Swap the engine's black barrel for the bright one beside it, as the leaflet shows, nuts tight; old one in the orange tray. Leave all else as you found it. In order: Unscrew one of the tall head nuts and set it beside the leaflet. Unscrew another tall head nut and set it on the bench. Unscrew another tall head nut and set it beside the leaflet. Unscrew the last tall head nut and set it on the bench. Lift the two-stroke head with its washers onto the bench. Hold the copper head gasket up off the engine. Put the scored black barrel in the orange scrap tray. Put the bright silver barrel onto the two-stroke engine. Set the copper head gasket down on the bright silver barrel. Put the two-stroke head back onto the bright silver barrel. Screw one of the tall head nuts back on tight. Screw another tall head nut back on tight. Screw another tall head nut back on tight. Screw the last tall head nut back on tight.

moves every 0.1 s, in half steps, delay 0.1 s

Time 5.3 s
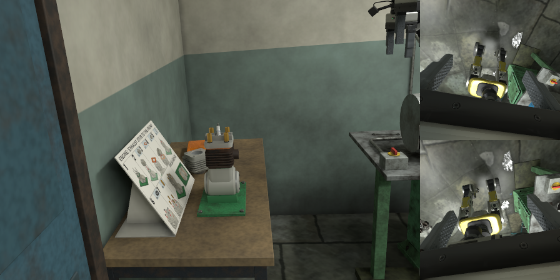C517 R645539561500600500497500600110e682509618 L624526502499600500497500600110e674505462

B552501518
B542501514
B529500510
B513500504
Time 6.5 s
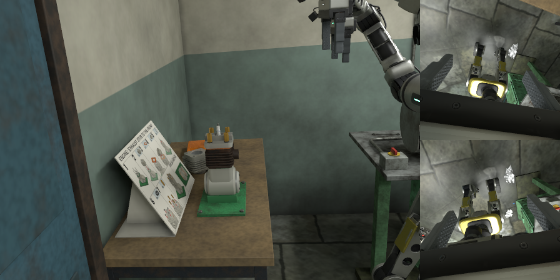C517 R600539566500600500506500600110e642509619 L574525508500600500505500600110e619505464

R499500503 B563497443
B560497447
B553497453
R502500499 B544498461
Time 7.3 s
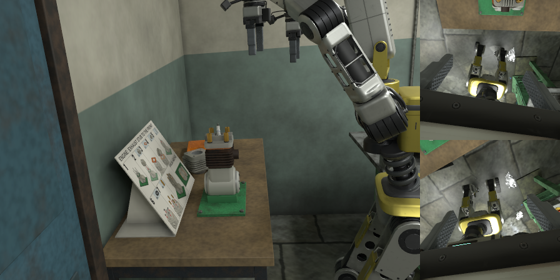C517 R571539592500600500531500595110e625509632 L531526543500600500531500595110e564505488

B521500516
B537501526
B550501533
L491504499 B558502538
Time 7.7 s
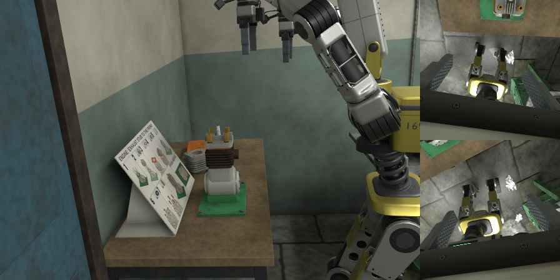C517 R562539591499600500527500596110e614509633 L525525541499600500527500596110e559505488

B561502540
L501500497 B558502539
B552502535
B542502528
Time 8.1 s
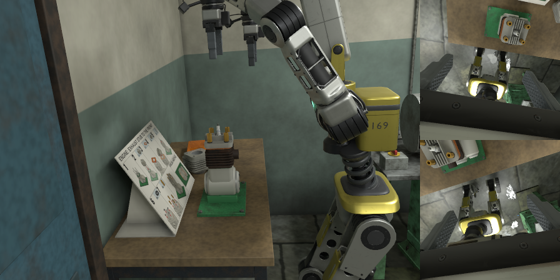C517 R530539589500600500516500599110e578509637 L499526534500600500516500599110e540505486

B529501519
L504498501 B513500509
R507498502
hold
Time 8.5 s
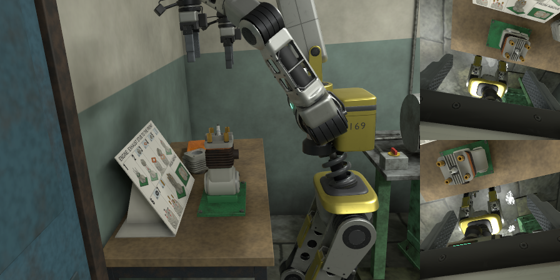C517 R513539586500600500510500600110e559509637 L486526530500600500510500600110e530505484

hold
hold
hold
hold
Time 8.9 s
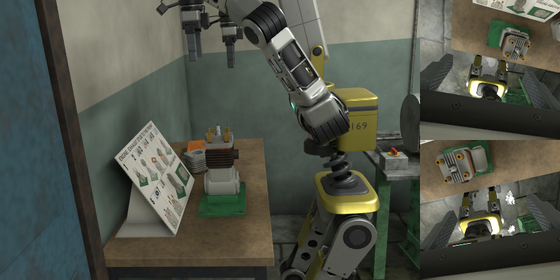C517 R515539586500600500510500599110e560509637 L487526530500600500510500600110e531505484

hold
hold
R499518515500522500460 L500514506500522500460
R499538534500548500460 L503530514500548500460
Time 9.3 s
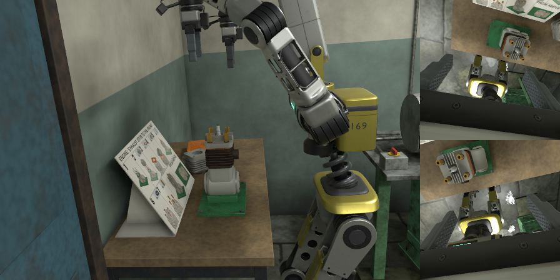C517 R515539586500600500510500599110e559509637 L487526530500600500510500600110e530505484

R496558552500572500460e508536550 L505546521500572500460
R496568563500586500460e505550559 L505556526500586500500e479516482
R495574567500592500460e507558563 L505560526500592500500e475520483
R495574567500594500489e508562561 L505560526500594500460e470524487
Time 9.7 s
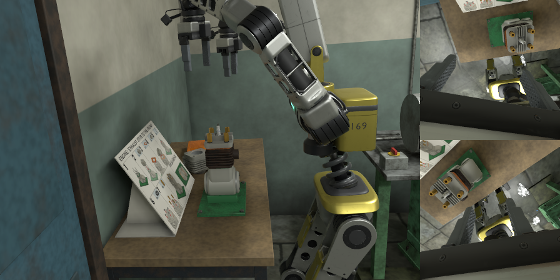C517 R514550596500600500555500584034e561516647 L488534534500600500555500584086e527508480

R497576566500596500500e512562555 L506558525500594500460e467526490
R497576566500596500500e513566552 L507560527499596498465e466528494
R496574565500594500500 L507560527499596498500e465530497
R495568561500588500500e519560538 L505560528502594499500e466532499
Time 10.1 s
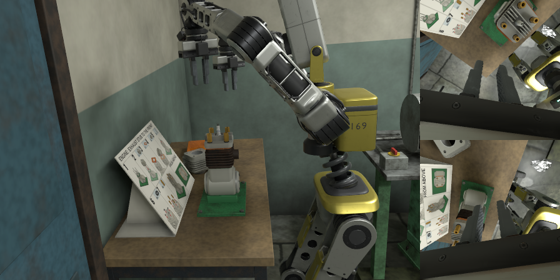C517 R514566610500600500596500529023e564530659 L489547539500600500596500529023e520513478

R498554549502572499500e512554530 L505560526502594499500e466534501
R500540536502552499500 L505560526500596500500e466538505
R498520520500526500500 L505560526500596500500e467538509
R500506506500508500500 L506560525500594500500e470538510
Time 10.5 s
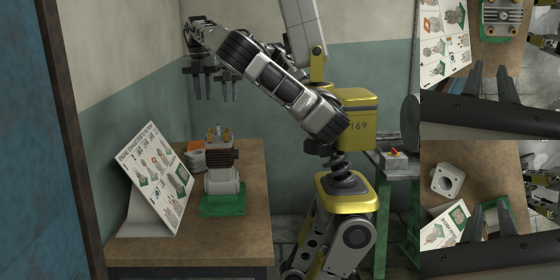C517 R513578621500600500597500476023e567541665 L490560545500600500592500461023e513521479

L506556523500594500500e472538510
R499500498 L505554520500594500500e472540510
L504558518500594500500e473542507
L503560516502588499500e475542506
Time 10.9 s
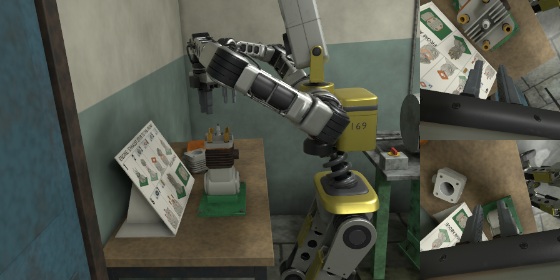C517 R513579622500600500596500473023e568541666 L491572550500600499545499411023e507529481

L501552510502572499500e480536503
L501536504500552500500
L501518502500526500500
L500506500500508500500
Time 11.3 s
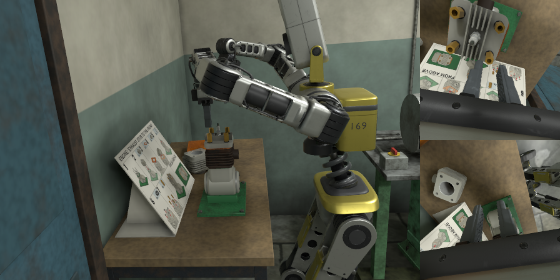C517 R513579622500600500596500473023e567541666 L491583552500600500493500400023e502536482

hold
hold
L500516500500500500500
L498532501
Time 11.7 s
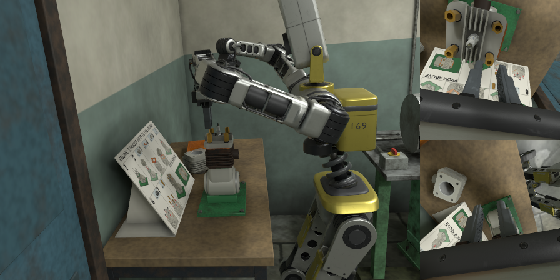C517 R513579622500600500596500473023e567541666 L491584552500600500489500401023e502537482

L498538501
L498532501
L500518500
L500506500
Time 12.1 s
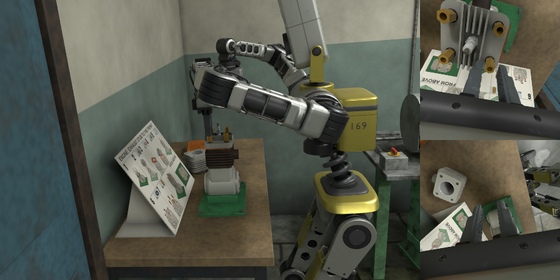C517 R513579622500600500596500473023e567541666 L491591553500600500489500401023e500541481

hold
L500500500500500500483
hold
hold
hold
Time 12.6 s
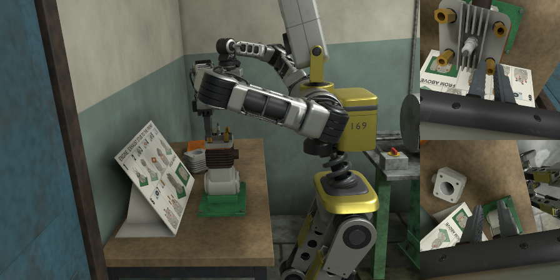C517 R513579622500600500596500473023e567541666 L491592553500600500489500401013e500541481

L500500500500494500500
L500500500500462500500e506486500
L500500500500428500500
L500500500500406500500
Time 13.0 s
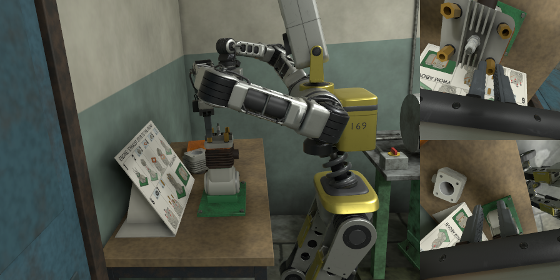C517 R513579622500600500596500473023e567541666 L491592553500600500508500400013e501540481

L500500500500398500500e511476501
L500500500500394500500
L500500500500394500500e514474504
L500500500500394500500
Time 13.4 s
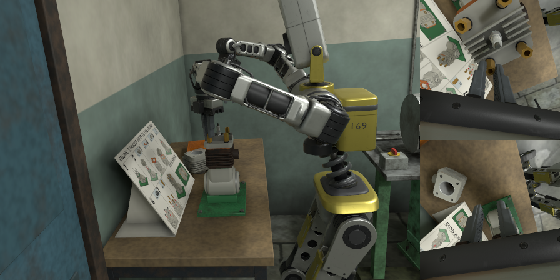C517 R513579622500600500596500473023e567541666 L491591553500600500573500432013e503535481

L500500500498394501500e515474506
L500500500498394501500
L500500500500396500500e517472507
L500500500500396500500
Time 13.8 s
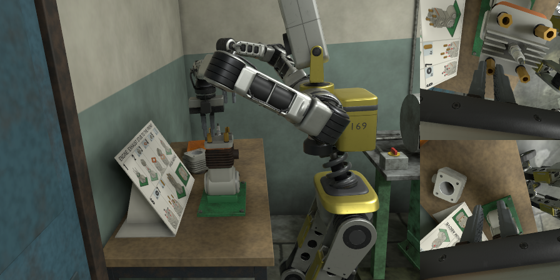C517 R513579622500600500596500473023e567541666 L491591553500600500600500503013e506530482

L500500500500394500500e518472509
L500500500500394500500
L500500500500394500500e521470512
L500500500500394500500
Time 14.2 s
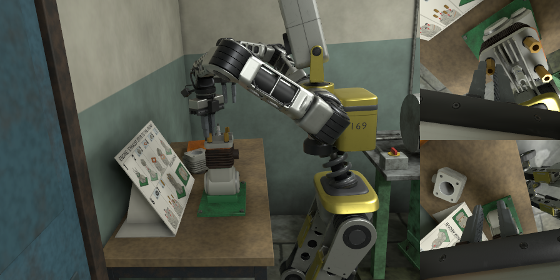C517 R513579622500600500596500473023e567541666 L491591553500600500570500572013e509524484

L500500500500394500500e527470516
L500500500500396500500
L500500500500396500500e514484510
L500500500498394501500e503496503
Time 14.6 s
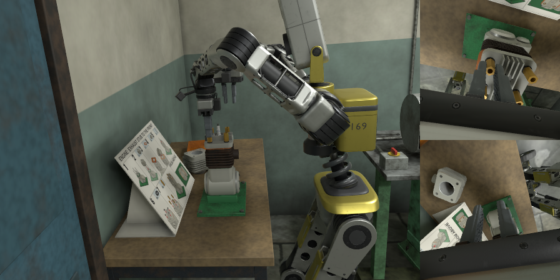C517 R513579622500600500596500473023e567541666 L491591553500600500500500600013e515518487

L500500500498394501500
L500500500500394500500e503498501
L500500500500396500500e497502497
L500500500500408500500e497502499
